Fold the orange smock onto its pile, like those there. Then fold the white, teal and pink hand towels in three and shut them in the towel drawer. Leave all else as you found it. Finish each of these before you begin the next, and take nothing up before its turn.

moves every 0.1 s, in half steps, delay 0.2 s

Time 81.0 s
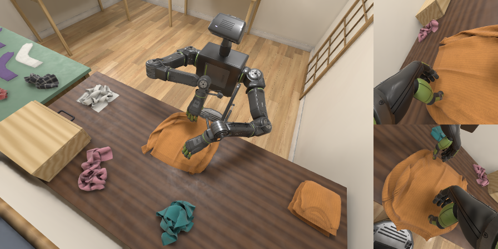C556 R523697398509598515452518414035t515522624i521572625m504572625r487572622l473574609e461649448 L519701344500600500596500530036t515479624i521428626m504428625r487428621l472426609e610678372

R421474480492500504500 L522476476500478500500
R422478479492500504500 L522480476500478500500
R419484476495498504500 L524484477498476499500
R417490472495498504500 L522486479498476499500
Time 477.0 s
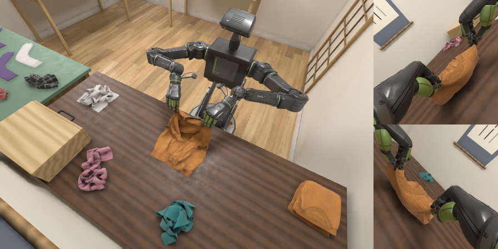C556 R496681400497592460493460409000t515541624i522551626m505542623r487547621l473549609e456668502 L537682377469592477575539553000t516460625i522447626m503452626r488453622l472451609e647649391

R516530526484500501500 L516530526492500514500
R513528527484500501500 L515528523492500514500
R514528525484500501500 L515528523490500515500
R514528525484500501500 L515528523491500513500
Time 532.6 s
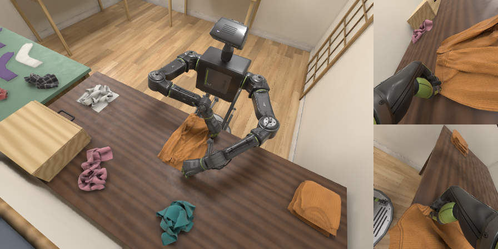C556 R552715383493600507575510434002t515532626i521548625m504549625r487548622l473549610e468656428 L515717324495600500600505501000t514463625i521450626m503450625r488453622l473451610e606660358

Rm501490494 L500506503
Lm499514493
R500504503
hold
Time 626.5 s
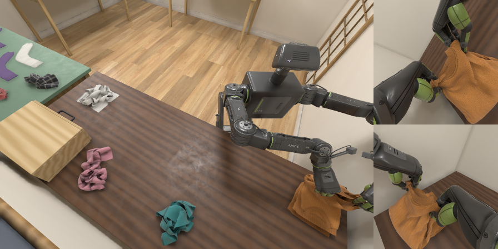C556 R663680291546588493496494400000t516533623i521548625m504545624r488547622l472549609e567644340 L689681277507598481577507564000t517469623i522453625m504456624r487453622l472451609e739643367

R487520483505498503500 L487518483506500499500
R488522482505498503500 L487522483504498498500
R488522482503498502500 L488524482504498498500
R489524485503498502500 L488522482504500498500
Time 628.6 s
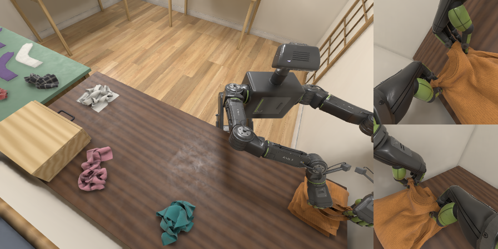C556 R658692282542591500500501400000t516533623i521548625m504545624r488547622l472549609e567651338 L684692268509599490576500565000t517469623i522453625m504456624r487453622l472451609e729648356

R488510486504498501500e503502500 L489510487504500498500
R490510490 L491508489e476500483
R490508490502500501500 L491508489502498497500
R490510490504498501500 L491508489
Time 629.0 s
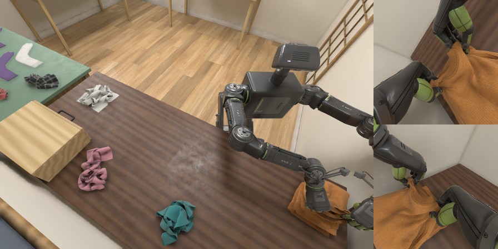C556 R656694279541591503501503400000t516533623i521548625m504545624r488547622l472549609e567652338 L682695266510599493576497565000t517469623i522453625m504456624r487453622l472451609e725649354

R491510489 L490512490504500498500
R493512490502498501500 L490512490504500498500
R491512491503500502500 L491512491504498498500
R490514493504498501500 L493512493502498497500
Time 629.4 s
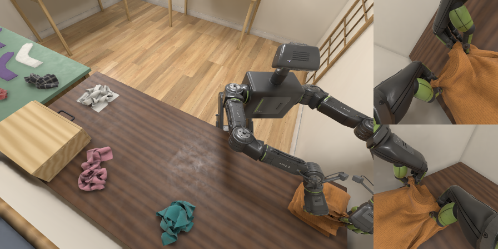C556 R655697277541591506502505400000t516533623i521548625m504545624r488547622l472549609e567654338 L681698263512599495575494566000t517469623i522453625m504456624r487453622l472451609e720649351

R491514491504498501500 L493514493502500497500
R491514491504498501500 L493516493504500498500
R493514493 L493514493504500498500
R495508497502500501500 L495506497
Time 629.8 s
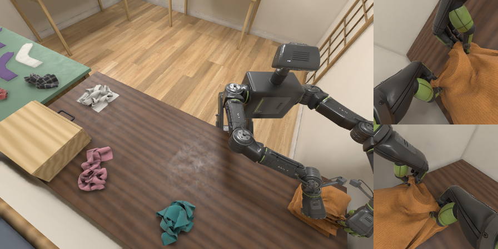C556 R653701275540591510504509400000t516533623i521548625m504545624r488547622l472549609e568657338 L679702261514599498574491566000t517469623i521453625m504456624r487453622l472451609e714652347

hold
hold
Rr499501501
hold
hold
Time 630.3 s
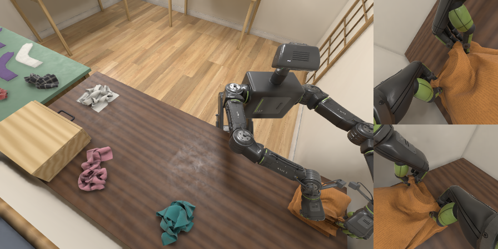C556 R653702274539591511504510401000t516533623i521548625m504545624r488546621l472549609e569657337 L679703260514599499574490566000t517469623i521453625m504456624r487453622l472451609e713652347

hold
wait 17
Rt504537482i497478488m501491495r500503501l500501500 L497498500t503463483i497521489m501508495r500499500l500499500
R498498499t501522492i499495497m500505500r499508501l497509502 L497498498t501478492i499505497m500494500r499491501l498491502
R497496498t499495500i500518501m499525502r497525502l498526502 L497498498t499504500i500480502m499474503r498475502l497477502
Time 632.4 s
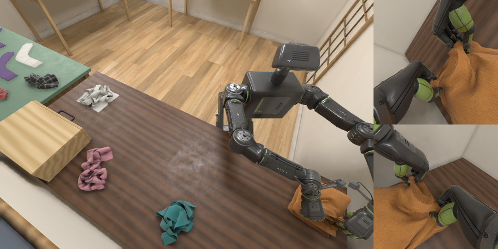C556 R653702274539591511504510401000t516533623i521548625m504545624r488545621l472549609e569657337 L679702260514599499574490566000t517469623i521453625m504456624r487453622l472451609e712652347

R497496498t498478501i500530501m500535500r498532502l501533500 L497496498t498520501i500471501m499467501r499467501l500469500
R497496498t499472502i499531499m500532500r500533500l503526498 L496496499t499526501i499468499m501472500r501478499
R497498498t499478501i499522499r501521499 L496496499r502491498
R498494499t500492500i500509499m500506500r502509498l501505499 L497496500t500508500i500490499m501492499r501494498l502494499
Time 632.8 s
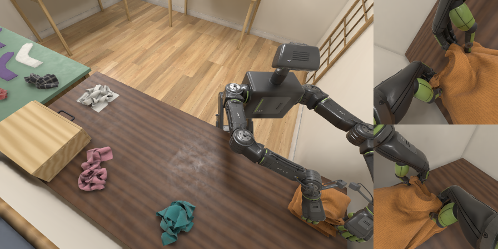C556 R652701273539592511503510401031t515524624i521569626m504572626r486569623l470576611e569657337 L679702259514599499574490566031t515476624i521432626m503429626r486426624l470425611e711653346

R497492500t500499500i500502500r501502500 L497496500t500501500i500498500
Rt500501500i500499500
Ri500499500m500499500 L498496503
Rt500501500 Lt500499500
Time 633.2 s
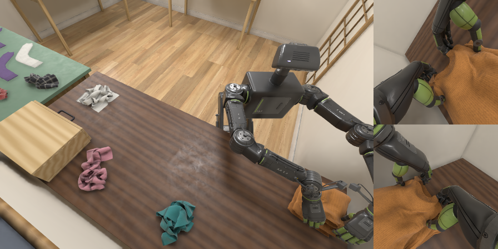C556 R652701273539591511504510401058t515510625i521583625m504583625r488583621l472585610e569657337 L678702259514599499574490566057t515490624i521417625m504418625r487417621l473416610e710653346

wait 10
L498498503
hold
hold
R496486502497500500500 L498486503
R493474503494498501500 L496474502496500502500
R493468503494498501500 L496468502493498503500
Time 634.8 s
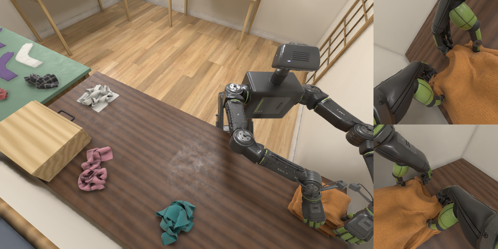C556 R652701273539591511504510401056t515511624i521582625m504583625r488583622l472585610e569657337 L678702259514599499574490566056t515489624i521418625m504417625r487417621l473416610e710653346

R493470503494500501500 L498468503493498503500
R492470504493500503500 L498470503495500504500
R491472506493498503500 L498472503495500504500
R489474512494494505500 L497472505493498503500
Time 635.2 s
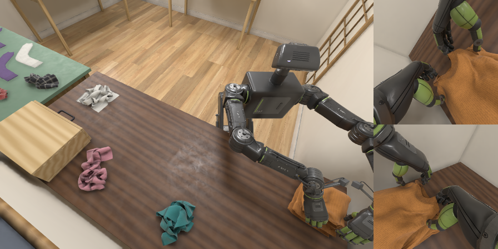C556 R651695273538592507504506400056t515511624i521582625m504583625r488583622l472585610e567654338 L678696258512599495574494567056t515489624i521418625m504417625r487417621l473416610e713650347

R489476519493490507500 L496472509493498503500e516482512
R486476522493490507500 L498474513493498503500
R484476526493490507500e477478508 L497474515492498504500
R484476526491488509500 L497476515492498504500
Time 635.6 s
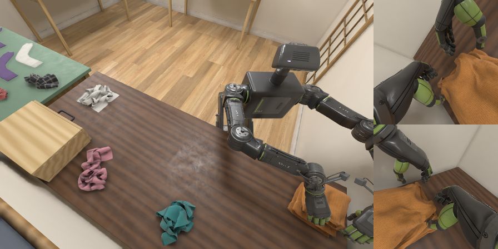C556 R649690275534594504508501400056t515511624i521582625m504583625r488583622l472585610e565651339 L677691259511599492573498568056t515489624i521418625m504417625r487417621l473416610e715647349

R485476524491488509500 L497476515495498504500
R485478524491490509500 L498474513493496503500
R484478526493490507500 L498474513493496503500
R484476526493488507500 L498474513492498504500
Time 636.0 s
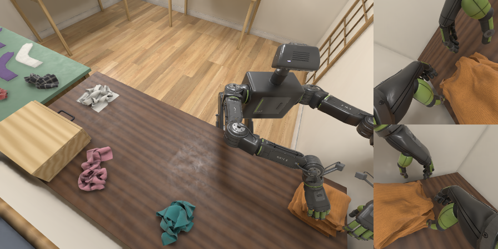C556 R645685280528596500517495402056t515511624i521582625m504583625r488583622l472585610e559646341 L677685262508599486572504569056t515489624i521418625m504417625r487417621l473416610e722644353

R485478524493490507500 L498478513493498503500
R491486516494494505500 L497486510496498502500
hold
L499498502
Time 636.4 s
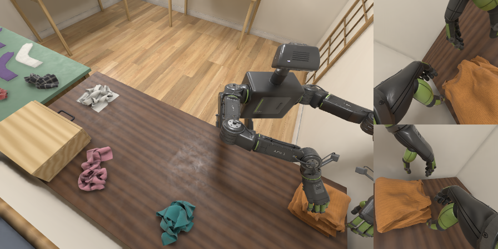C556 R643681284523597497524491403056t515511624i521582625m504583625r488583622l472585610e555644342 L677681264506598481571509570056t515489624i521418625m504417625r487417621l473416610e725643356

hold
R500498503500498500500 L499494504
R508500513494490501500 L499476519498496503500
R515500520487484501500 L498456533494494505500e525474527
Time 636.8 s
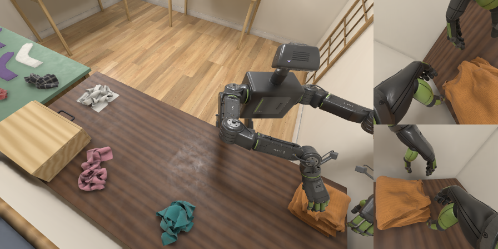C556 R642681285522597496525490404056t515511624i521582625m504583625r488583622l472585610e555643342 L676681264505598481570510570056t515489624i521418625m504417625r487417621l473416610e726642356

R519502526482480502500 L498448540494492505500
R519502526482480502500 L497448542494492505500
R521504522483480500500 L498450540493490507500
R525504520483478500500 L496452539493490507500
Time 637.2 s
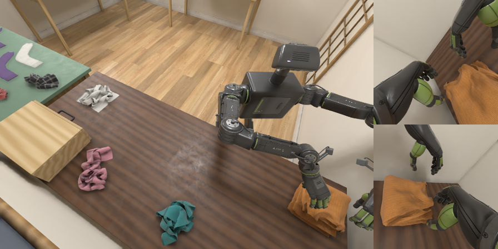C556 R645681288522597490535482408056t515511624i521582625m504583625r488583622l472585610e553644342 L676673269503597478567514573056t515489624i521418625m504417625r487417621l473416610e730638361

R532506520481476499500e502508497 L495454541494488508500
R541508522481474496500e509512494 L491456543495484511500
R546508521481474496500e513518492 L491458543493482513500
R549510518481474496500e516520492 L491462543493482513500
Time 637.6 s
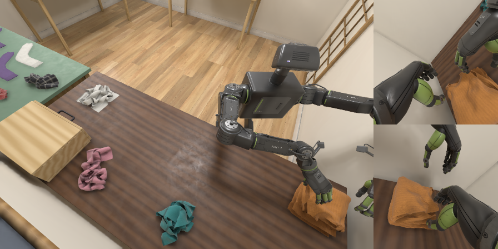C556 R652683292525595479551469420056t515511624i521582625m504583625r488583622l472585610e553647342 L676662278499596472559523578056t515489624i521418625m504417625r487417621l473416610e737632371

R550510519480474493500 L491460543493482513500
R546508518480476493500 L491464540493482513500e512480531
R528504513488484496500 L494476525
L496490509
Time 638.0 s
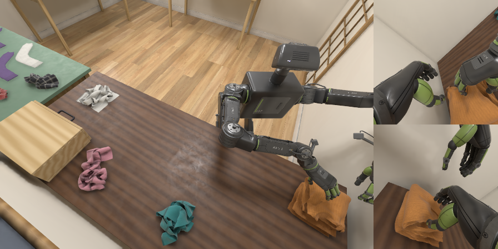C556 R664685296533590471564456437056t515511624i521582625m504583625r488583622l472585610e557652340 L674654287494594466545533583056t515489624i521418625m504417625r487417621l473416610e741628378

hold
R497498500 L497498500500500500500
hold
hold
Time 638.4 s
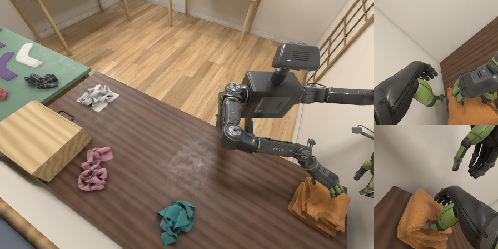C556 R666686296535589470567454442056t515511624i521582625m504583625r488583622l472585610e557652340 L673652289493594465542534584056t515489624i521418625m504417625r487417621l473416610e741627379

hold
Rt505502500i500504500
Rt530518499i501516499m500512502r500504500
Rt551542486i503536491m500534499r499515500l497508497
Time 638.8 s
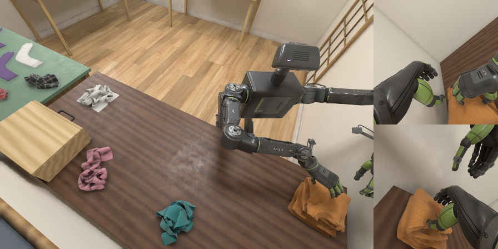C556 R666686296535589470567454442056t515511624i521582625m504583625r488583622l472585610e557652340 L674652289493594465542534584056t515489624i521418625m504417625r487417621l473416610e741627379

Rt550563468i505547481m500555488r497538494l493520491
Rt521571455i505543475m500556477r495552480l490530484
Rt491559459i503524482m501538477r496544477l491526482
Rt486533476i501512489m501515488l495517486
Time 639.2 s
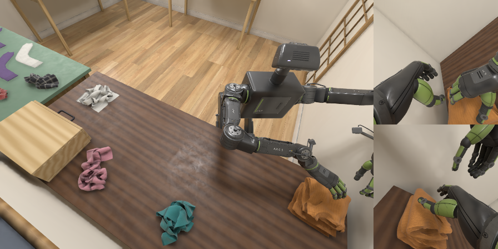C556 R666686296535589470567454441048t574570598i525631609m504635617r485619617l466603602e557652340 L674652289493594465542534584056t515489624i521418625m504417625r487417621l473416610e741627379

Rt491511491i501505494m500506494r499510491
Rt493503500l499506494
R506508499498500499500m500502498
R517526497497498498500t496501501
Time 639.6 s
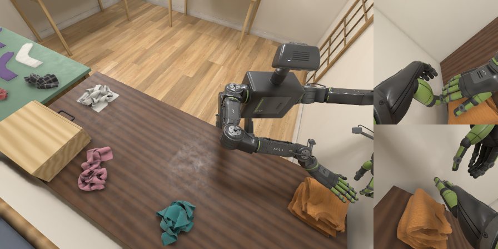C556 R666686296535589470567454441031t559602574i527643597m504653602r482645598l461621588e557652340 L674652289493594465542534584056t515489624i521418625m504417625r487417621l473416610e741627379

R526538494496498495500t498501500
R527542493495498494500
R527542493495498494500
R527542493496498495500
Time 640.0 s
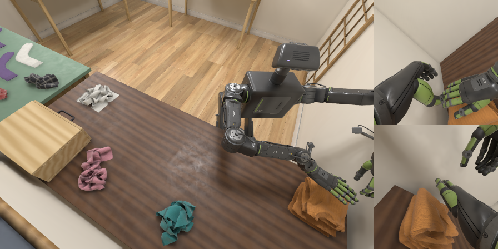C556 R672693295538587468566451444029t556604574i527643596m504653602r482645598l460623585e561660338 L674652289493594465542534584056t515489624i521418625m504417625r487417621l473416610e741627379

R526540494496496495500
R523540495493498495500
R518538496495498497500
R511536498e513530502
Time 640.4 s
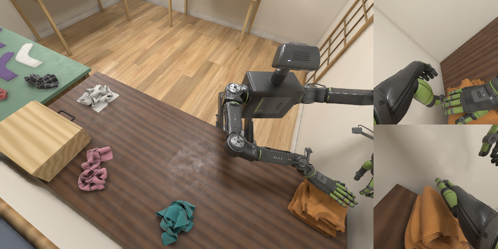C556 R677701293541585467566447446029t555604574i527643596m504653602r482645598l460623585e565668338 L674652289493594465542534584056t515489624i521418625m504417625r487417621l473416610e741627379

R504532501e508526503
R500532503e505526503
R499530502e502524504
R498530503e502524504
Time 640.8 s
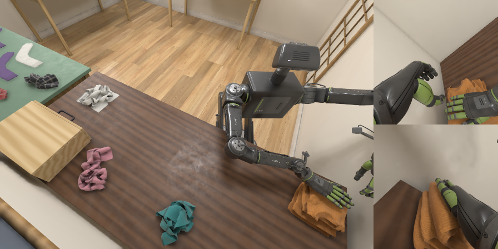C556 R680710292542584466566446447029t555604574i527643596m504653602r482645598l460623585e568677338 L674652289493594465542534584056t515489624i521418625m504417625r487417621l473416610e741627379

R499522502e502520504
R497510500e500512503
Re499506502
Ri499500501
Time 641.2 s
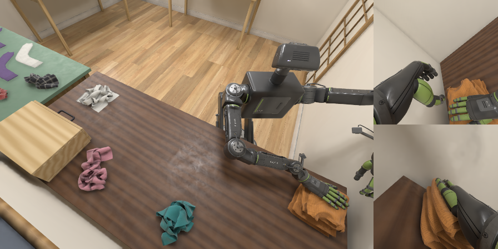C556 R680715292542584466565446447029t555604574i527643596m504653602r482645597l460623585e569681339 L674652289493594465542534584056t515489624i521418625m504417625r487417621l473416610e741628379

hold
R499502502
R499504502
R499506502i500499502
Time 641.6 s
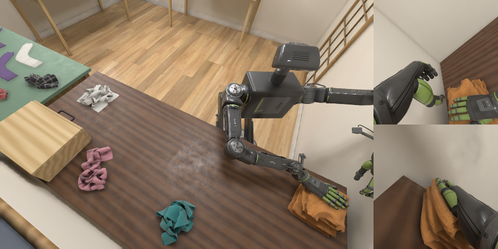C556 R680715292542584466565446447030t555604574i526644596m504653602r482645597l460623585e569681339 L674652289493594465542534584056t515489624i521418625m504417625r487417621l473416610e741628379

R497506500
R497506500t501499500
R497506500i500499501
Ri501500500
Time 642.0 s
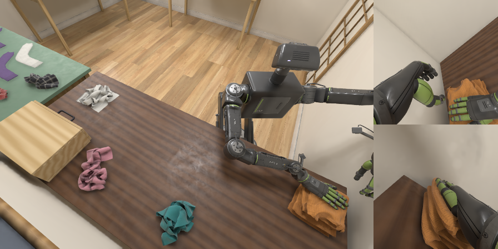C556 R680716292542584466565446447030t555604574i526644597m504653602r482645597l460623585e569682339 L673652289493594465542534584056t515489624i521418625m504417625r487417621l473416610e741628379

R499506502
R499508502i501498501
Ri500499501
Ri500498501r500499500
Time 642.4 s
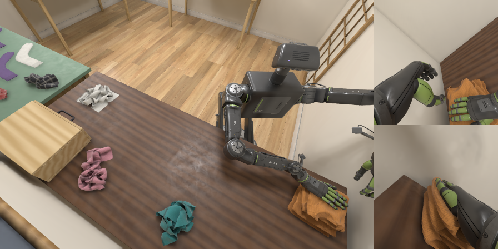C556 R680716292542584466565446447031t556603574i527645596m504653602r482645597l461623585e569682339 L673652289493594465542534584056t515489624i521418625m504417625r487417621l473416610e741628379

R500508500i500498501r500499499
hold
Ri500498502
R497506500i500498503
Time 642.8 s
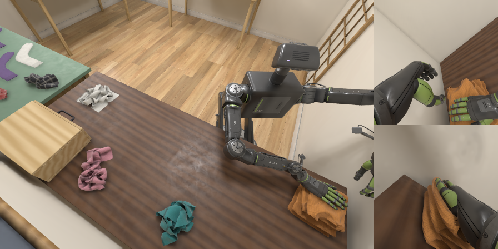C556 R680717292542584466565446447030t556603574i527643596m504653602r482644597l461623585e569682339 L673652289493594465542534584056t515489624i521418625m504417625r487417621l473416610e741628379

R497508500r500500501l499499500
Rt500500501i500499502
hold
Rt499500500r500500501
